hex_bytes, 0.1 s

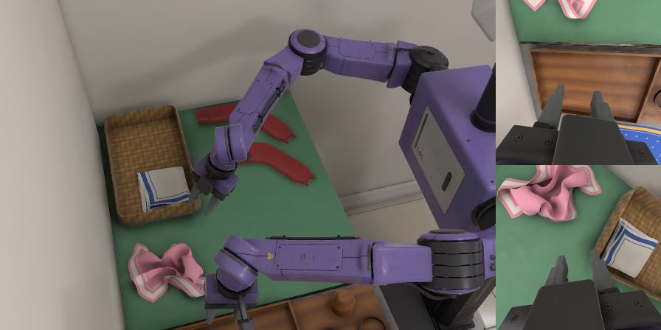R -103 1087 751, -35 93 -10, -79 -23 57, 38. L -42 1044 452, -17 98 -5, 98 17 9, 44. Base. Camera 1976, 0 78 62, 100 -1 0

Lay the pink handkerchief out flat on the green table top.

84B6E38117F98169778A2800800800800800800872800800800
